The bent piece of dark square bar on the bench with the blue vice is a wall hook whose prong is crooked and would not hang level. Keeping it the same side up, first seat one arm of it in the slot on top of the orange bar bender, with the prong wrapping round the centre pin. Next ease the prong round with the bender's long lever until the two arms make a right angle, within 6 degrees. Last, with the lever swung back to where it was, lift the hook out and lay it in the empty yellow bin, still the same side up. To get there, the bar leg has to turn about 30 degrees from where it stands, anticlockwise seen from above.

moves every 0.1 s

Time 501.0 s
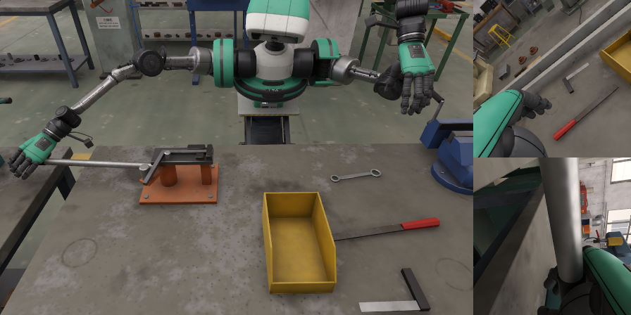C539 R328665431431570483504480402022t515528625i521565625m504565625r488565622l473568609e419605512 L604595426500600500499500600096t515512623i521394624m504394625r487393622l472396602e635614490

R507501488t503507499
hold
hold
hold
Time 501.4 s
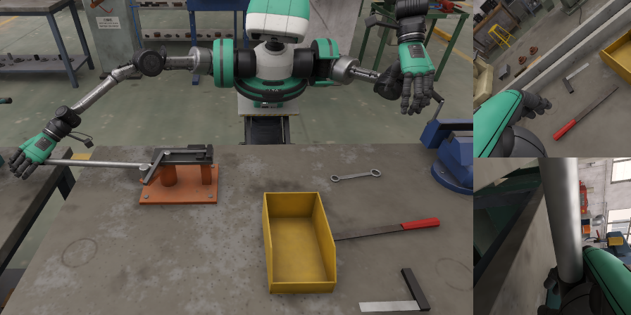C539 R328665431431570483504480402021t515529624i521565625m504565625r488565622l473568609e420605512 L604595426500600500499500600096t515512623i521394624m504394625r487393622l472396602e635614490

hold
hold
hold
hold
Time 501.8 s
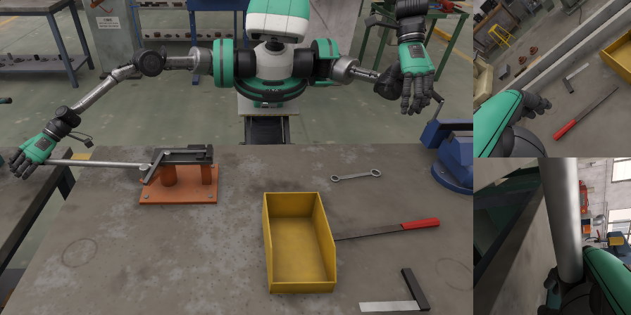C539 R328665431431570483504480402021t515529624i521565625m504565625r488565622l473568609e420605512 L604595426500600500499500600096t515512623i521394624m504394625r487393622l472396602e635614490

hold
hold
hold
hold
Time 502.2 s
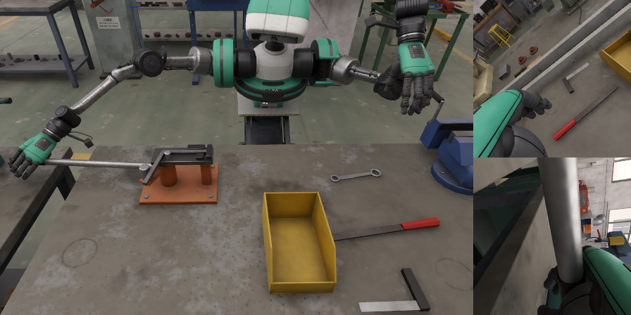C539 R329665431431571483504480402021t515529624i521565625m504565625r488565622l473568609e420605511 L604595426500600500499500600096t515512623i521394624m504394625r487393622l472396602e635614490

hold
hold
Rt503505499
hold
